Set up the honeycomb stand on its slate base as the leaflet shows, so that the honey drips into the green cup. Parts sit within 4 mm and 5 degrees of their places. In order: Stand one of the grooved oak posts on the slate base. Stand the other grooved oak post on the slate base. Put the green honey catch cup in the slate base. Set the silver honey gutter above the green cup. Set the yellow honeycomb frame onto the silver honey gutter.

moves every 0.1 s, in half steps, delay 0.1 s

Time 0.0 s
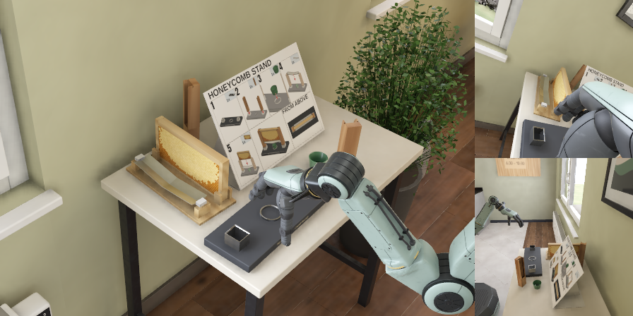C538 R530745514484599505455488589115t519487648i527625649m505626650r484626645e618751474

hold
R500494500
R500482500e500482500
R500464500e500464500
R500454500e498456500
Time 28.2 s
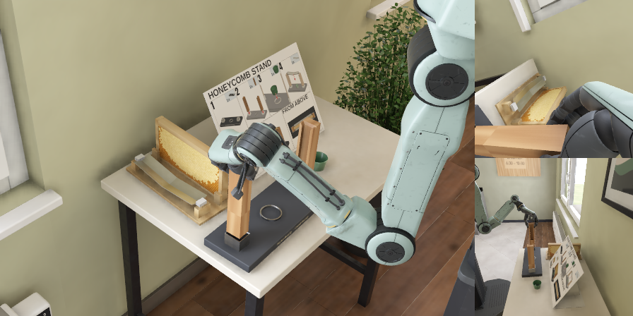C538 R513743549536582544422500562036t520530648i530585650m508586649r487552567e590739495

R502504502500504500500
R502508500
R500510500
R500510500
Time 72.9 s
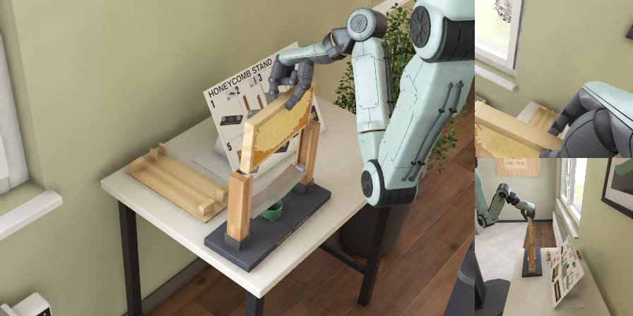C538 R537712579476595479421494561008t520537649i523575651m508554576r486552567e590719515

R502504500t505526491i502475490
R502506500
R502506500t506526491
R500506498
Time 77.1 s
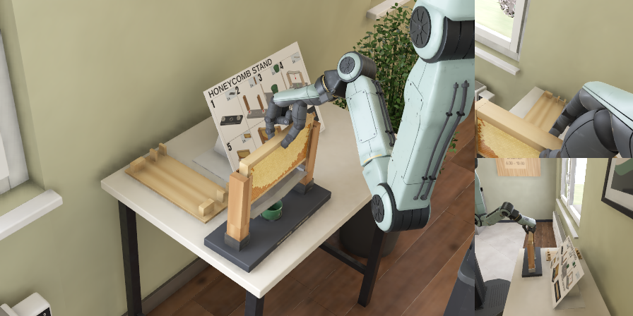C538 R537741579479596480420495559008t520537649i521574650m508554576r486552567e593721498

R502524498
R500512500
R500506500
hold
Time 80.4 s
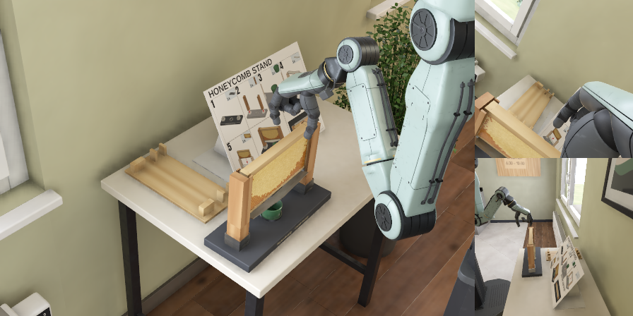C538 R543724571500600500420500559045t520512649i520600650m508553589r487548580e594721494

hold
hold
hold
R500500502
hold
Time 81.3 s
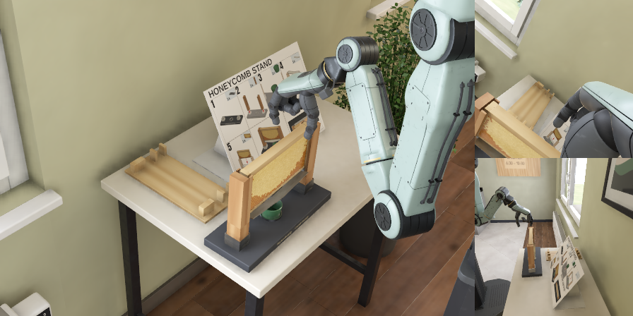C538 R543724571500600500419500559046t519511649i520600650m508553589r487548580e594721494

hold
hold
hold
hold
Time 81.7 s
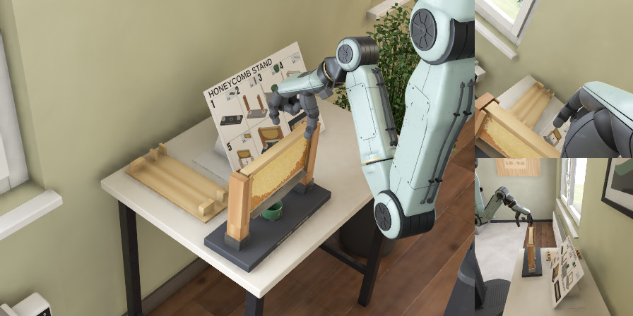C538 R543724571500600500419500559046t519511649i520600650m508553589r487548580e594721494

done
